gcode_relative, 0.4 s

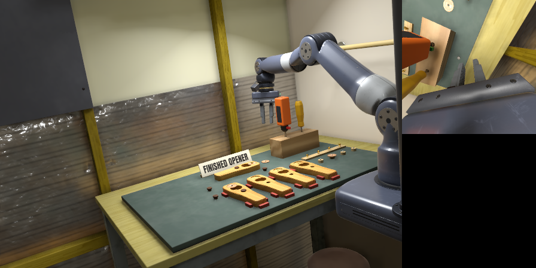R 690 -25 142, -6 14 -99, 77 64 4, 22. Base. Camera -534 847 437, 89 -41 -20, -44 -88 -15

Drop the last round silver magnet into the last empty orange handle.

G91 G1 X-27.4 Y-25.7 Z-67.4 A0.8 B3.1 C-14.1 S21.7
